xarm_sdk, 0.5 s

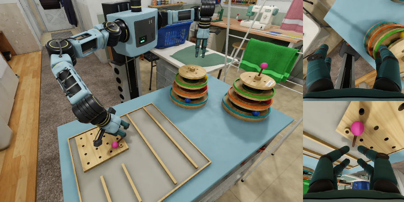R 370 -514 72, -5 41 -91, -95 -31 -9, 17, tips 18 -16 131, 19 17 131, -19 17 131, -19 -17 131. L 425 136 223, 0 0 -100, 41 -91 0, 112, tips 19 66 131, 19 -66 131, -19 -66 131, -19 66 131. Base. Camera 728 -740 555, -48 61 -63, 80 60 -3
right.set_servo_cartesian([370.1, -514.4, 71.8, -174.4, 23.8, -69.8])
right.set_gripper_position(132)
right.move_thumb(18.1, -16.4, 131.0)
right.move_index(18.6, 17.1, 131.0)
right.move_middle(-18.6, 17.1, 131.0)
right.move_ring(-18.6, -17.1, 130.9)
left.set_servo_cartesian([425.5, 135.5, 223.4, -179.9, 0.0, 24.0])
left.set_gripper_position(850)
left.move_thumb(18.6, 66.1, 131.0)
left.move_index(18.6, -66.1, 131.0)
left.move_middle(-18.6, -66.1, 131.0)
left.move_ring(-18.6, 66.1, 131.0)
base.move(0.0, 0.0, 0.0)

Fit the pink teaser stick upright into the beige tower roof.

right.set_servo_cartesian([373.0, -513.2, 70.7, -179.9, 26.1, -81.3])
right.set_gripper_position(134)
right.move_thumb(18.2, -16.6, 131.1)
right.move_index(18.6, 16.7, 131.1)
right.move_middle(-18.6, 17.4, 131.1)
right.move_ring(-18.6, -16.6, 131.3)
left.set_servo_cartesian([425.5, 135.4, 223.4, -179.9, 0.0, 24.0])
